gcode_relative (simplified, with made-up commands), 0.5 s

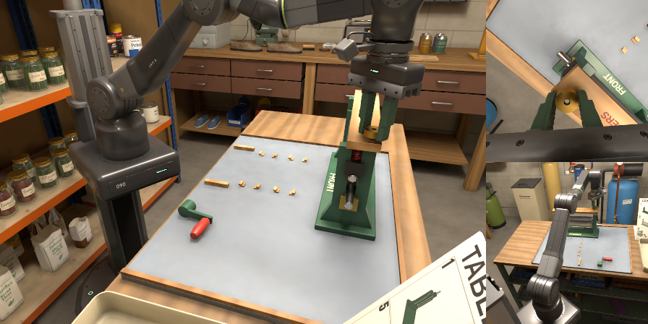R 747 215 236, 0 -1 -100, -98 17 0, 30. Base. Camera 1025 -314 468, -68 56 -47, 64 77 -1

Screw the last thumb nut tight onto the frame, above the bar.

G91 G1 X0.3 Y-0.2 Z-0.3 A-0.1 B-0.1 C-60.6 S24.2
